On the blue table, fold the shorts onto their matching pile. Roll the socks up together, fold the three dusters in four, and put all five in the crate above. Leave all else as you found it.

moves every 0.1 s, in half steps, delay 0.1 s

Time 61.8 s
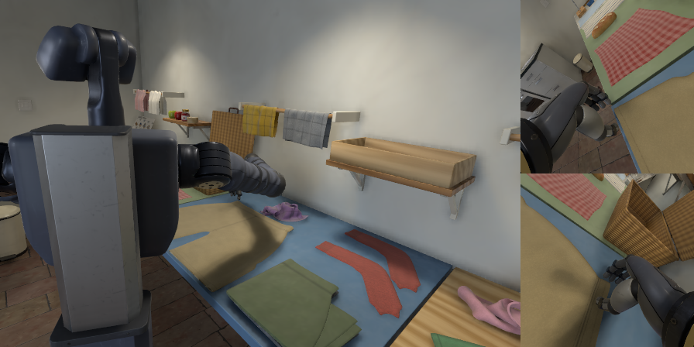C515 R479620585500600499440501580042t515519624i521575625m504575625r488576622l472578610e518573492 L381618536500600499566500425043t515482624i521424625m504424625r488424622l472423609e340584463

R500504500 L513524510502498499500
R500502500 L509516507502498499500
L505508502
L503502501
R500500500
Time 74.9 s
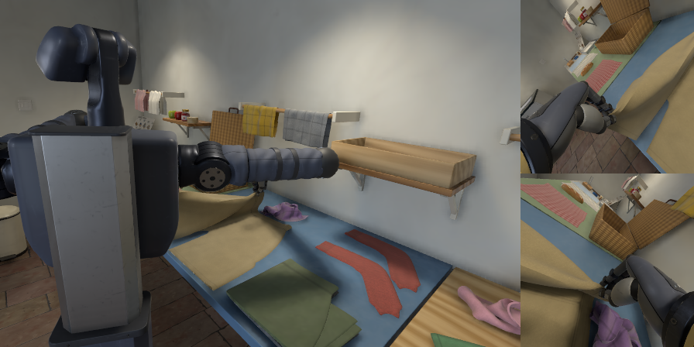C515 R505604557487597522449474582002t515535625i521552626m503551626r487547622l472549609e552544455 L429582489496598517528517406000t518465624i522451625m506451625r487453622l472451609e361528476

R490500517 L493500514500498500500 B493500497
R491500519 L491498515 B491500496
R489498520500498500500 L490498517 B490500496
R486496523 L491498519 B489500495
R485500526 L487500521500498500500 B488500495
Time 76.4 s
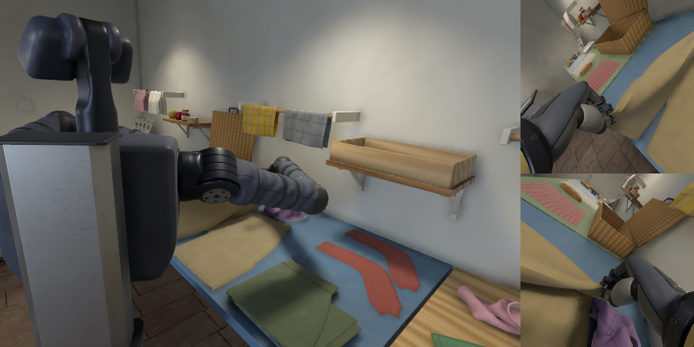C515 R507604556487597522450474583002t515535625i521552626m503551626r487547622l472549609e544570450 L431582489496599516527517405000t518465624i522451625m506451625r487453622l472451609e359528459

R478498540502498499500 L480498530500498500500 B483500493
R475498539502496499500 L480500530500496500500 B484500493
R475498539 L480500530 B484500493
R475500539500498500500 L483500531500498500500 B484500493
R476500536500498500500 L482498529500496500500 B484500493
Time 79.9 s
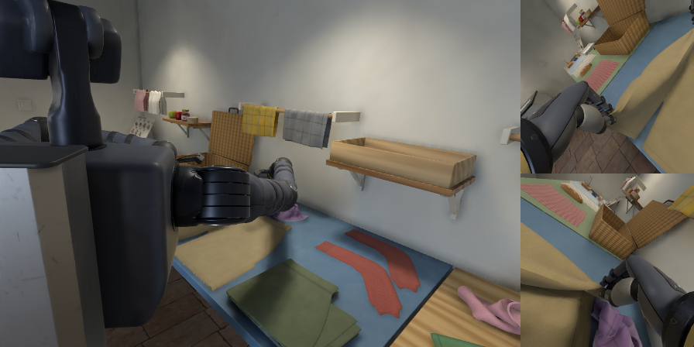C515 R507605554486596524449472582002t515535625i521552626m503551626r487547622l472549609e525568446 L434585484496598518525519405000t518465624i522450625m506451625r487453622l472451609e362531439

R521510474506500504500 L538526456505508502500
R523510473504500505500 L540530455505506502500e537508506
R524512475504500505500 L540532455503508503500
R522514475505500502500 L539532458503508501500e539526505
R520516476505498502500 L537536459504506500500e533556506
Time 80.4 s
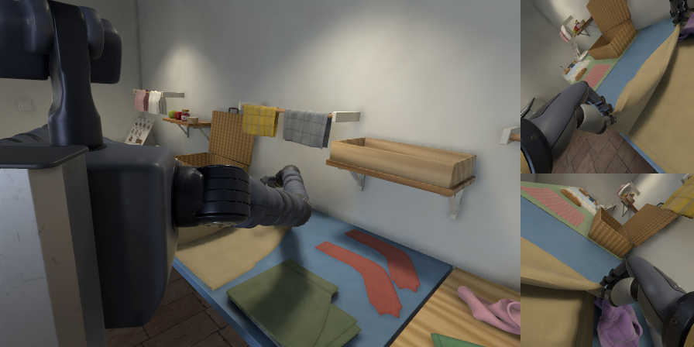C515 R513608547483594529450466580002t515535625i521552626m503551626r487547622l472549609e534575437 L445593472495597523518523404000t518465624i522450625m506451625r487453622l472451609e372535441

R519518479506500504500 L537538459504506500500
R519520479506500504500 L535540459503508501500e528578499
R521520478506500504500 L535540459504506500500e524596494
R519524479506500504500 L533544460504506500500e528590488
R517524480506500504500 L534544462504506500500e530584483
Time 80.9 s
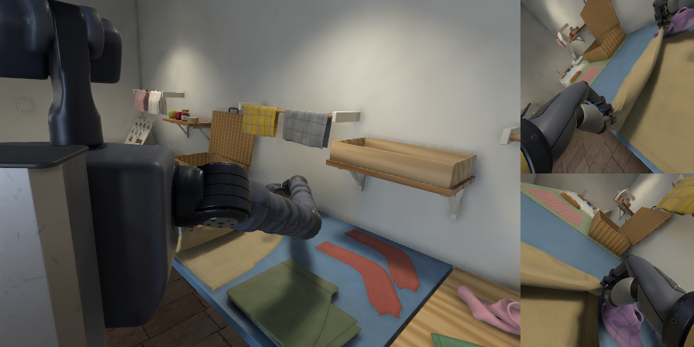C515 R518613542480592533451461578002t515535625i521552626m503551626r487547622l472549609e538579431 L454603462496596527513527405000t518465624i522450625m506451625r487453622l472451609e379552441

R517524480506500504500 L532544463504506500500e528580479
R517524480506500504500 L532544463504506500500e527574476
R518524481506500504500 L532544463504506500500e526574469
R516522482506500504500 L528542464504506500500e525574466
R515524483506500504500 L527540467504506500500e522568465
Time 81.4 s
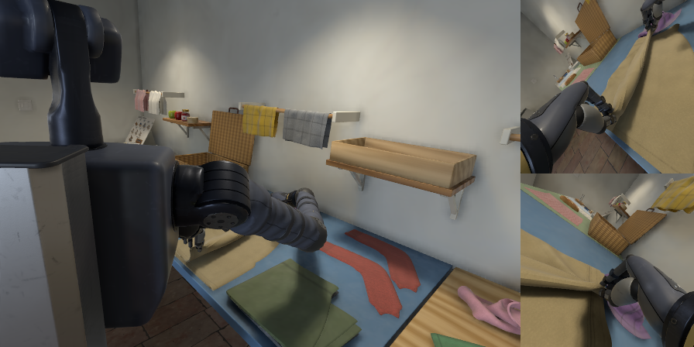C515 R523620537476589539453454575002t515535625i521552626m503552626r487547622l472549609e541585423 L463616451498595531507531405000t518465624i522450626m506451625r487453622l472451609e388578433

R514520486 L525536472504504500500e520556465
R512516486503500501500 L522530475e517546469
R508514488503500503500 L517524478502504499500e513536475
R507512491503500503500 L514518481e509526481
R504508494 L510512487502502499500e508520484
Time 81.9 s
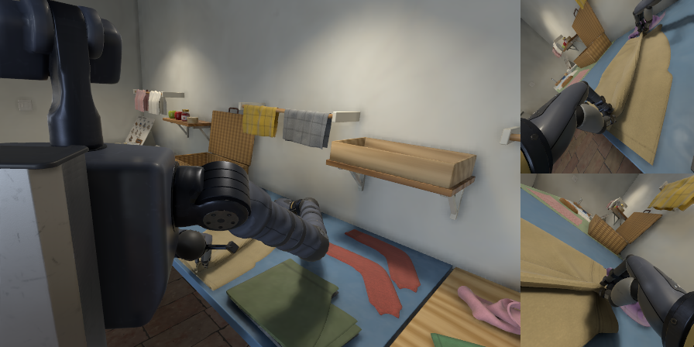C515 R526625533474587542454450574002t515535625i521552626m503552626r487547622l472549609e542589419 L469624445498594533504533406000t518465624i522450626m506451625r487453622l472451609e392590425

R505504496 L508510492e505516485
L505506496e502510490
hold
hold
hold
R500500500502500499500
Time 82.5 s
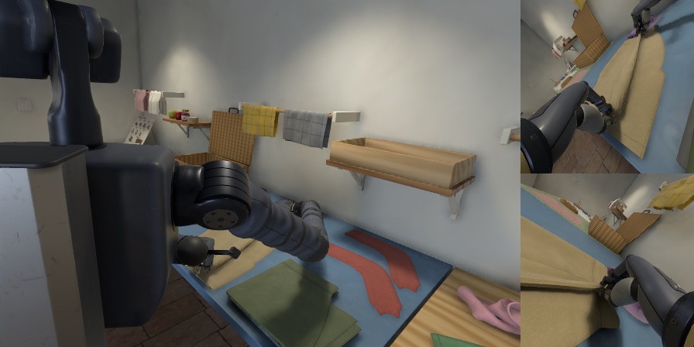C515 R527625533474587542454450574002t515535625i521552626m503552626r487547622l472549609e542589419 L470626444499594534504534406000t518465624i522450626m506451625r487453622l472451609e393592423

Rt503533485i498480491m502491494r500502500l500502501 Lt501469486i497518492m499507497r500498500l500498500
R500500500500500500500t501516494i499494497m501501498r499510501l498509501 Lt499485494i499501499m498497499r499489501l499493501e498508494
R500498500497500499500t500497499i500511499m501511500r500515500l499519501 L499498498498502501500t498504499i499488500m499486501r499481500l499481501
R500498500497500497500t500489500i500512499m501514500r500516500l500520500 L501498497496502500500t497511500i500482500m499481500r500484500l500480500e498514490
R500496500497500497500t500486500i500517499m501513499r501511500 L501496497496500500500t497514500i499481499m499482500r501491499e498518486
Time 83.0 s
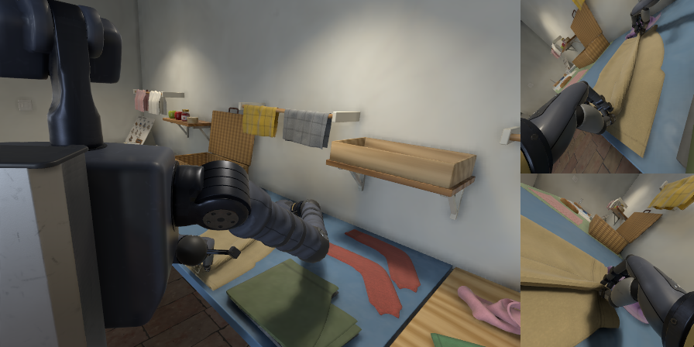C515 R527625533475587541453452574012t515533624i521559625m504561626r487560622l471565610e542588419 L471625444499595532503532405011t516467623i521442626m505439625r487437622l471435610e393594421

R501496497495500498500i500512500m501510499r500509500l501507499 L499494498496500500500t498510501i500487499m499490500r501493499e499516487
R501494497494500496500t500497500i500505500m500505499 L499492498494500500500i500496499m500497500e500512489
R501494497493500494500m500501500 L501492497491500499500t500500501i500501500r500496500l500499500e502510490
R501490497491500495500 L503488497491502499500e501506493
R501486497491500495500 L502482499489504500500
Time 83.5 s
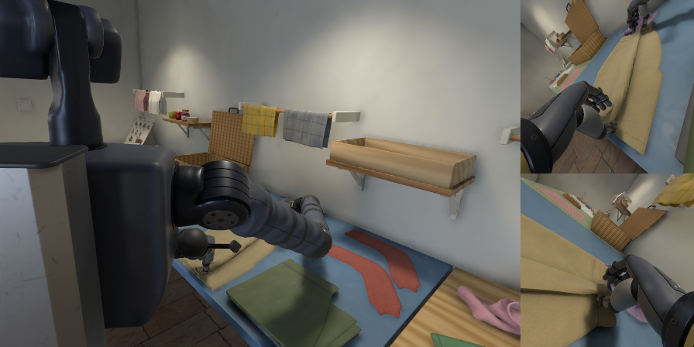C515 R527624532478590537452457576031t515524624i521570625m504570625r487569622l472572609e544586419 L471624443499596526503526404031t515476625i521430625m504430625r488430621l472429609e393597419

R503480497491500495500 L500478500489504500500
R502480495489500494500 L499474503489504500500
R500474494488500492500 L498468505489506500500e496484517
R498468490488502492500 L494464511489508500500e490476524
R490464487488504492500 L487462516491510499500e482470529
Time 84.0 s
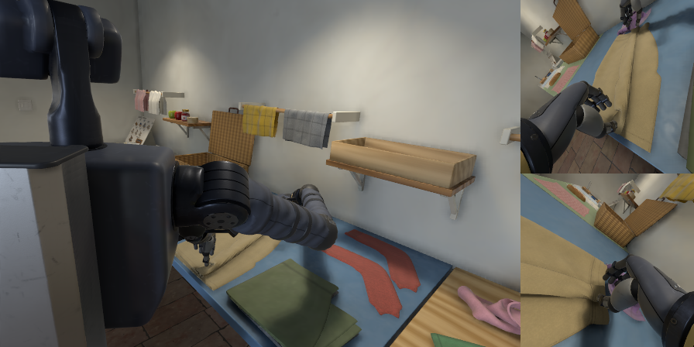C515 R528617530484595526450469581030t515524624i521569625m504569625r487569622l472572609e548579420 L470615444500599515497515401030t515476625i521431625m504430625r488430621l472428609e392594422

R488464486488504492500 L483460520491510499500e475462534
R486468486489504494500 L483464522492510501500e476460532
R486476488492502497500 L488472518494508500500e480466524
R492486492 L491484510496504500500e486480514
R497494497497500499500
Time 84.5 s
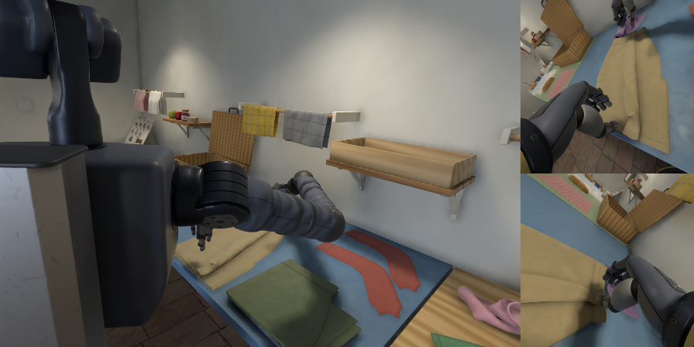C515 R525610526489598519451478584030t515524624i521569625m504569625r487569622l472572609e551574420 L467607449501600509490509401030t515476625i521431625m504430625r488430621l472428609e387585429

L500498500
R498498501500500500500
R500500500
R496500495t500492500i500508500m500509500r500509500l501508500 L495498504
R488500488497498499500t500483500i500517500m500516500r501516500l501517500 L491496510500502500500e485486511
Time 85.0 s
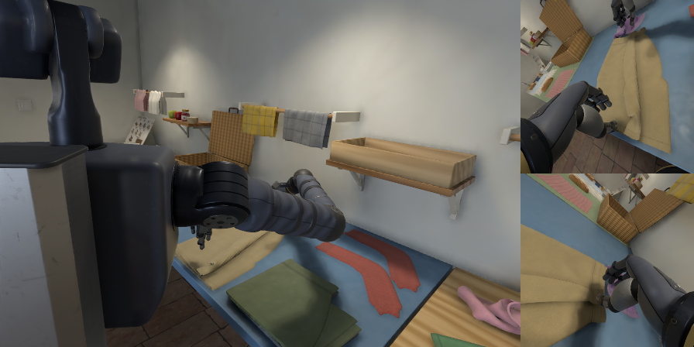C515 R525610526490598518451479585030t515524624i521570625m504569625r487570622l472572609e551574420 L467607449501600509489509401030t515476625i521431625m504430625r488430621l472428609e386585429

R477498477494494496500t500476500i500524500m500518501r500524500l500519499 L483494520500504500500e471472519
R466498466490490491500m500517500l500513498 L472490531500506500500e458462524
R458500457487488490500i500509500m500511500r500510499l500506498 L465486541500508500500e448452526
R454500452485488491500l500504498 L463486546500510500500e442440527
R453504450485486489500 L459486547500510500500e441446518
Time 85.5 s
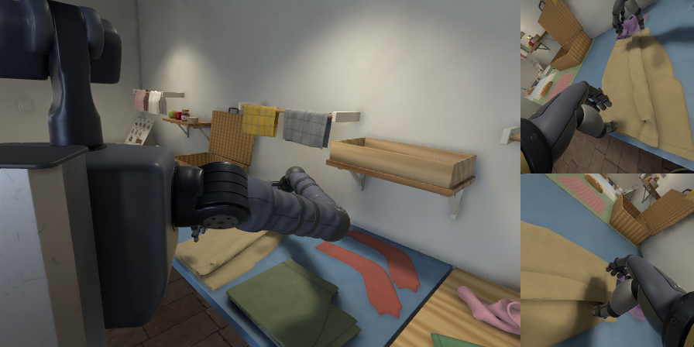C515 R515610516496600508442491581080t515499624i521594626m504594626r487594622l473592608e553572418 L459604458501600509483509402030t515476625i521431625m504430625r488430621l472428609e374573436

R453506450485486489500 L458486550500510500500e442466507
R454512452483486490500 L457488553500510500500e446478501
R455518454483484490500 L457492553500510500500e449484498
R456524458484482487500 L457492553500510500500e452490494
R459528463485482485500 L458494555500510500500e453492491
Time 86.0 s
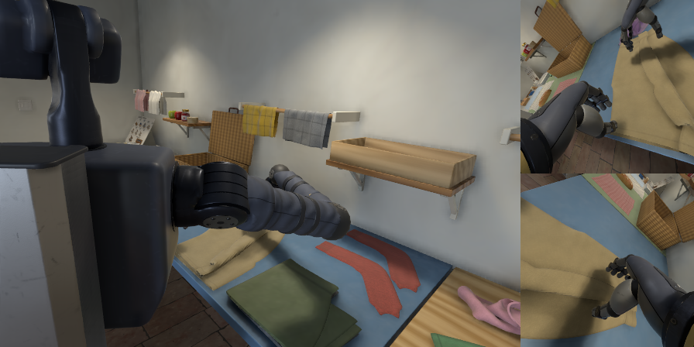C515 R504614502507600493431510572080t515499624i521594626m504594626r488595621l473592608e553572419 L447601472502600508473509404030t515476625i521431625m504430625r488430621l472428609e360566436

R465530467486482486500 L461496551500510500500
R471530471488484488500 L465498545502508499500
R477524477492488490500 L473498535502506499500
R483518485493490494500 L481498523500504500500e484506494
R490510491496494495500 L488498514500502500500e493512494
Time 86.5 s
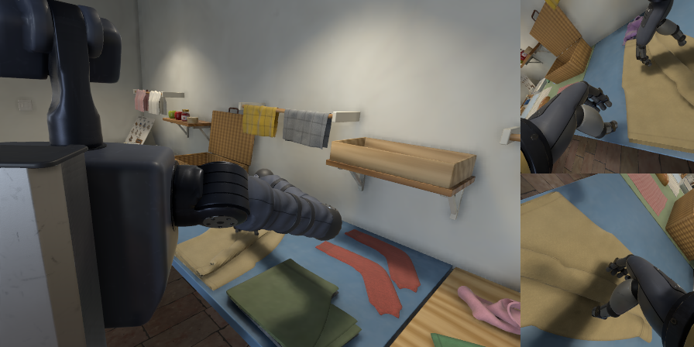C515 R497622495519597485424524560080t515499624i521594626m504594626r488595621l473592608e549574423 L439601483502600509467509406030t515476625i521431625m504430625r488430621l472428609e352566434

L495500504500502500500e497506497
hold
L500500500
hold
R502504499
R502510499498500501500
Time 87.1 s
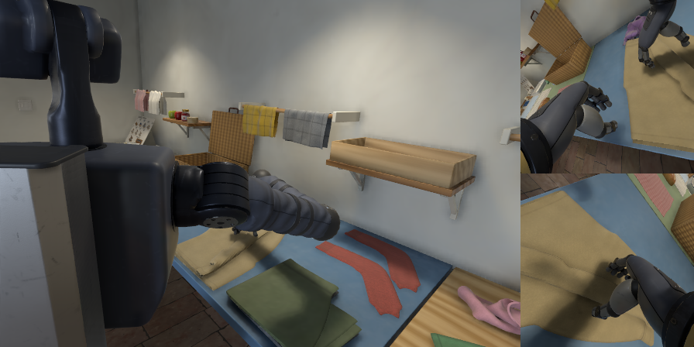C515 R496622495520597485424525560080t515499624i521594626m504594626r488595621l473592608e548575423 L438601484502600509466509406030t515476625i521431625m504430625r488430621l472428609e351566434

R507514495
R511516491
R518512486499500498500
R523506482
R525502483
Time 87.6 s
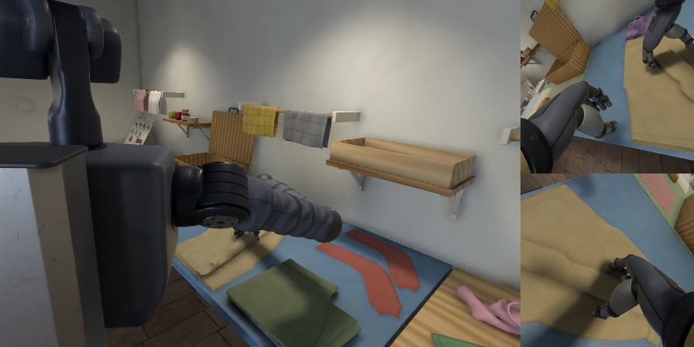C515 R499626492521596484424526559080t515499624i521594626m504594626r488595621l473592608e551574420 L438601484502600509466509406030t515476625i521431625m504430625r488430621l472428609e351566434

R525500483
R527500482
R526500480
R525500481
R525498483
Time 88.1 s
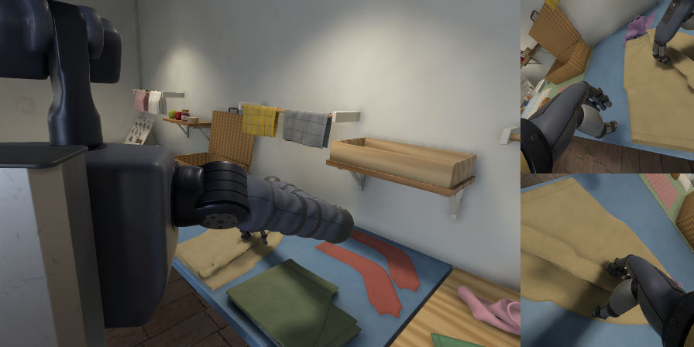C515 R507626487521596484424526559080t515499624i521594626m504594626r488595621l473592608e556571414 L438601484503600508466509406030t515476625i521431625m504430625r488430621l472428609e351566434

R525498483
R523498484
R517498489
hold
hold
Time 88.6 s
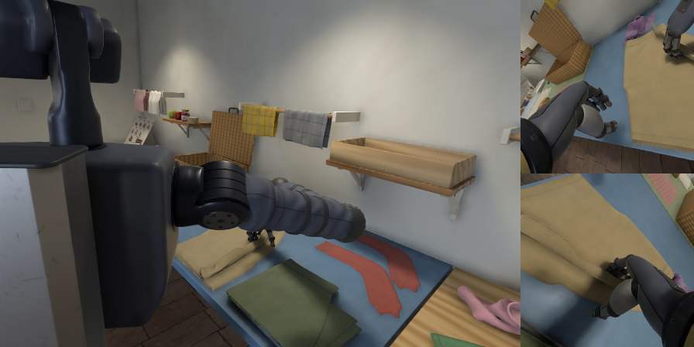C515 R512625483521596484424526559080t515499624i521594626m504594626r488595621l473592608e560568410 L438601484502600509466509406030t515476625i521431625m504430625r488430621l472428609e351566434

L500500500
hold
hold
hold
hold
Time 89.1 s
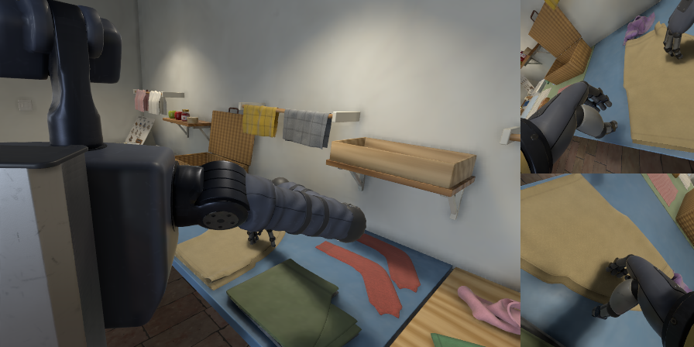C515 R512625484521596484424526559080t515499624i521594626m504594626r488595621l473592608e559568410 L438601484502600509466509406030t515476625i521431625m504430625r488430621l472428609e352566434

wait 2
R504488494503504503500
R506474489505508507500
R508462484508514508500
R507458482510520509500
R503458481511524511500
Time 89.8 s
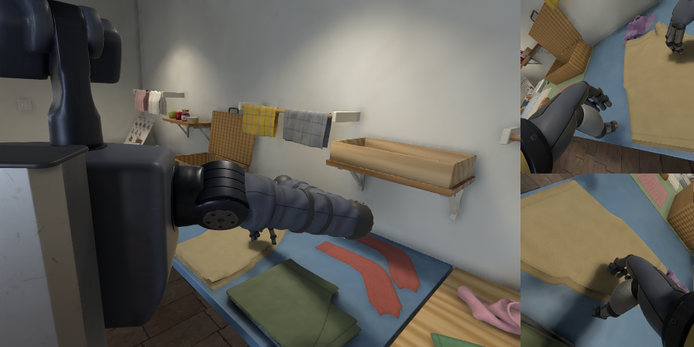C515 R513619481515598487428520566080t515499624i521594626m504594626r488595621l473592608e564560403 L439601484502600508466509406030t515476625i521431625m504430625r488430621l472428609e352566434

R500462480508526510500
R498462479508524510500
R495466478510522509500
R497474482507518506500
R497482488504514505500
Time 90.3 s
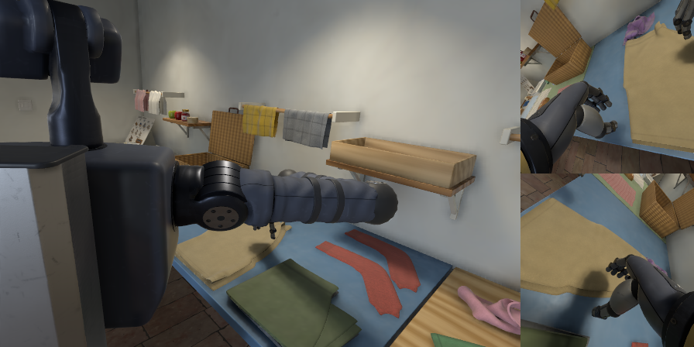C515 R513609476505600494444507582080t515499624i521594626m504594626r488595621l473592608e569545394 L438601484503600508466509406030t515476625i521431625m504430625r488430621l472428609e352566434

R498492494
R499498498
hold
hold
R499500498502504499500t500508500i500493500m500492500r500491500l500494501 L503500501500502500500t500508500i500492500m500493501r500492500l500492500
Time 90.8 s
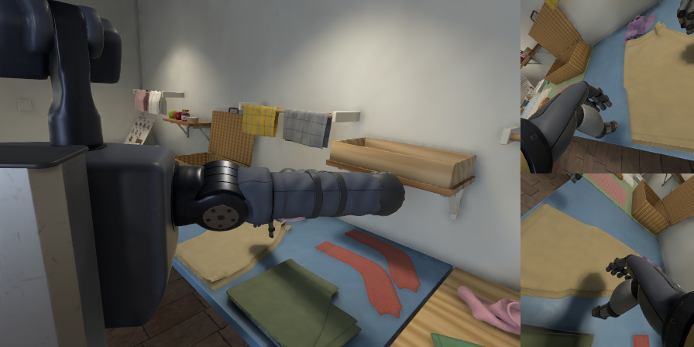C515 R512607475503600495447505585080t515499624i521594626m504594626r488595621l473592608e569543393 L438601484502600509466509406030t515476625i521431625m504430625r488430621l472428609e352566434

R497500497503510501500t500512500i500489500m500488500r500488500l500494501 L503502503500504500500t500513500i500487500m500487501r500488500l501489500
R493500494503518501500t500511500i500489500r500494500l500495501 L505502507500506500500m500488500r500488500
R491500493503524501500t500508500i500497500m500499500r500496500l499500499 L508504510500508500500l500493499
R488502492502528499500t500501500i500498500m500498500r500498500l499504499 L511504511498510501500
R488502492502530499500t500506500i500496500m500497500l499502498 L512504512498510501500l500498500
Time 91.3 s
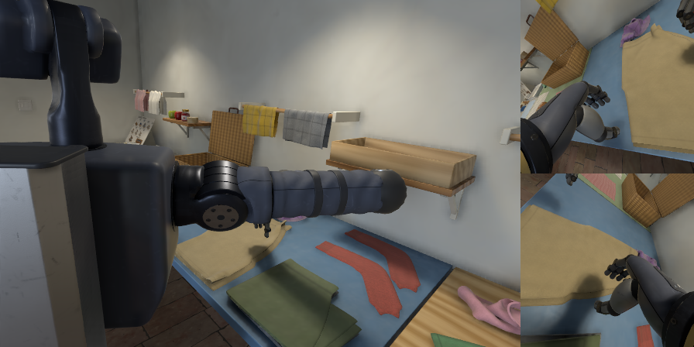C515 R510608473502600497464503593058t515512625i521584626m504585626r488584621l473583611e570541392 L441602486503600508460508409056t515488625i521418625m504418625r488417622l472416609e353566434

R488502492504532500500t501515498i500491499m500493499 L512504512500510500500
R487502490504532500500t500503500i500499500m500499500 L512504512500512500500
R487500490504532500500t500495500i500503500m500502500 L512504512498512501500
R488500492504532500500 L512504512497512499500
R488502492504532500500 L512506512499512498500
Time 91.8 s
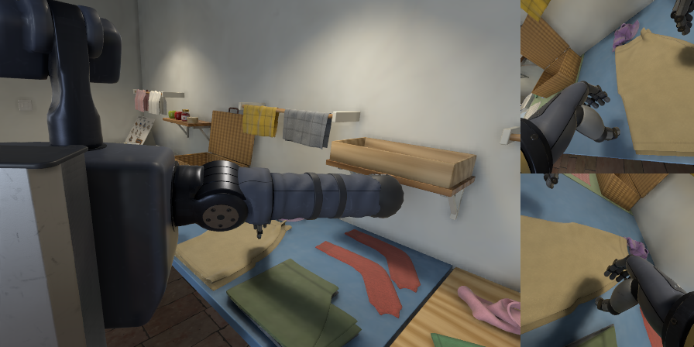C515 R507608471501600501493499600053t515513624i521582626m504582625r488583621l473584609e569545394 L444603490503600506450507414056t515489625i521418625m504417625r488417622l473415609e356566435

R488502492503532501500 L510506513500512500500
R485502491503532501500 L512504512498512501500
R485500491504530500500 L512504512498510501500
R491500493504526498500 L511504511500508500500
R493500494502522499500e489530520 L508502510500508500500
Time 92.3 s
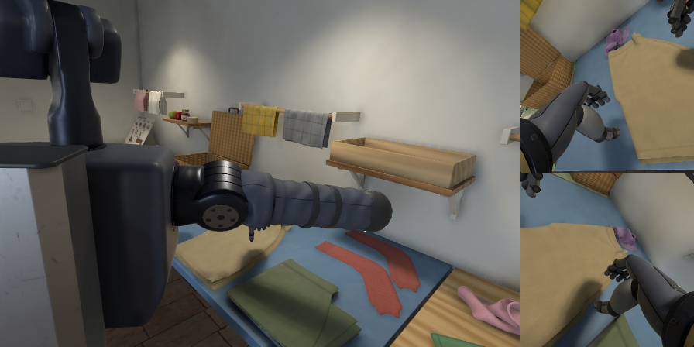C515 R504608469501600505522495597056t515512624i521582625m504582625r488583621l473584609e567557399 L447604493503600505441506419056t515489625i521418625m504417625r488417622l473415609e359565436

R494500496502516499500 L505502507500506500500
R494500496502510499500 L502500504500504500500
hold
L502500499
L502500499
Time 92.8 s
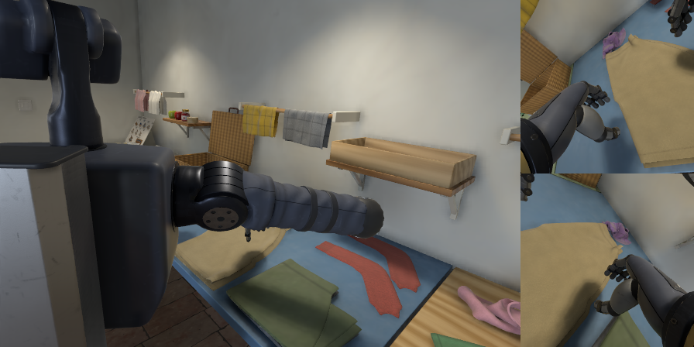C515 R503608468502600506531494595056t515512624i521582625m504582625r488583621l473584609e565560401 L448605494503600504439505421056t515489625i521418625m504417625r488417622l473415609e360565436

hold
hold
R498500501 L498500501 B500500499
B500500498
R498500501 L496500500 B500500497
R496500502 B500500496
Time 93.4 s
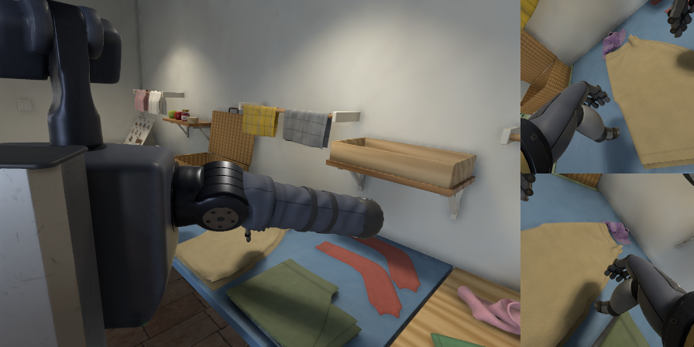C515 R503608468502600505531494595056t515512624i521582625m504582625r488583621l473584609e565561401 L448605494503600504438505421056t515489625i521418625m504417625r488417622l473415609e360565437

R494500502 L496498500500498500500 B500500495
R495500504500498500500 L492500501 B500500494
R493500505 L489500500500498500500 B500500493
R489500505500498500500 L487500501500498500500 B500500492
R487498505500498500500 L486500502500496500500 B500500491
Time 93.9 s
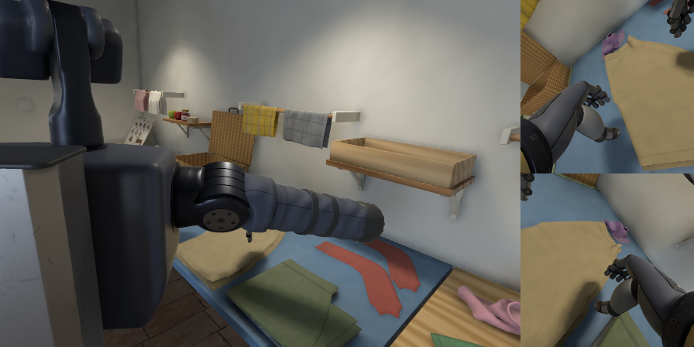C515 R504609468502600505532494595056t515512624i521582625m504582625r488583621l473584609e565563400 L449605494503600504438505422056t515489625i521418625m504417625r488417622l473415609e360565438

R488498507500496500500 L483500501 B500500489
R486500508 L483500501500498500500 B500500488
R484500509500496500500 L481500501500496500500 B500500488
R480500510500494500500 L477500501500494500500e481494497 B500500487
R479500513500494500500 L473500503500494500500 B500500486
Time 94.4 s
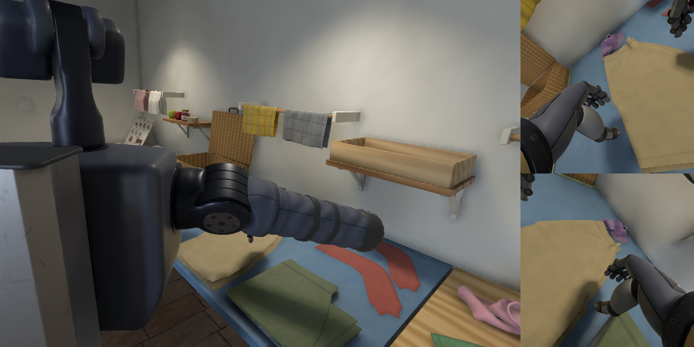C515 R505608467502600505532494594056t515512624i521582625m504582625r488583621l473584609e565567398 L451605494504600504437506422056t515489625i521418625m504417625r488417622l473415609e360566440

R477500512500496500500 L473500503500496500500 B500500485
R477500512500496500500 L473500503498494501500 B500500485
R476500515500494500500 L470500502500494500500 B500500484
R474500515500494500500 L468498502500494500500 B500500483
R472500516500494500500 L467500503500494500500 B500500482
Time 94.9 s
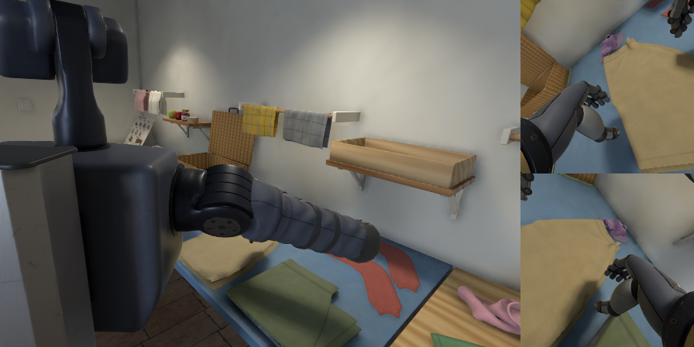C515 R506608467502600505533495594056t515512624i521582625m504582625r488583621l473584609e563574396 L451605494504600504437505423056t515489625i521418625m504417625r488417622l473415609e359565443

R472500516500492500500 L467500503500494500500 B500500481
R472500516500492500500 L465500504500492500500 B500500480
R470498517501492502500 L462500503500492500500 B500500480
R468500518500492500500 L460500504500492500500 B500500479
R467500520500492500500 L458500504500492500500 B500500478
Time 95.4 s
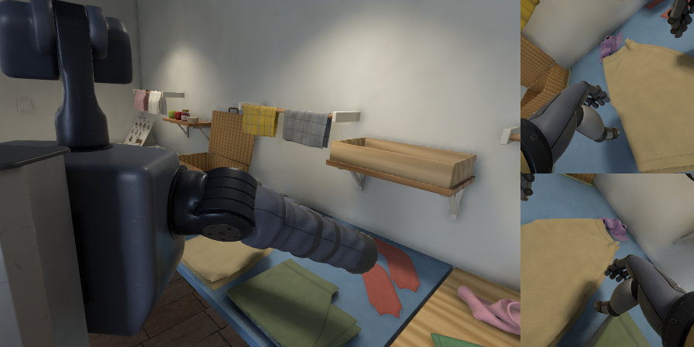C515 R507608466502600505534495594056t515512624i521582625m504582625r488583621l473584609e561579393 L452605494504600504436506423056t515489625i521418625m504417625r488417622l473415609e358566447

R465500521500492500500 L458500504498492501500 B500500478
R465500519500492500500 L457500505498492501500e466492492 B500500478
R463500520500492500500 L456500503500492500500 B500500477
R462500523500490500500 L456498503500490500500 B500500477
R462498523502490499500 L454498504501490502500 B500500477
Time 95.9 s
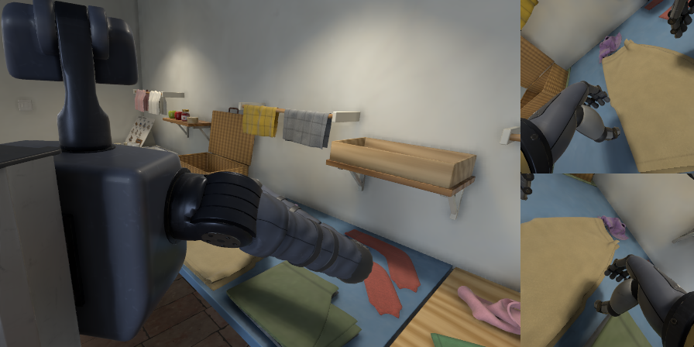C515 R507609466502600504534495594056t515512624i521582625m504582625r488583621l473584609e558583391 L453605493504600504436505423056t515489625i521418625m504417625r488417622l473415609e358565451

R462500523502490499500 L452500505500492500500 B500500476
R462500523501492502500 L452502505500492500500 B500500475
R462498523501492502500e480502530 L454500504500490500500 B500500476
R462500523500490500500 L452500505500490500500 B500500476
R460500523500490500500 L450500506500490500500 B500500475
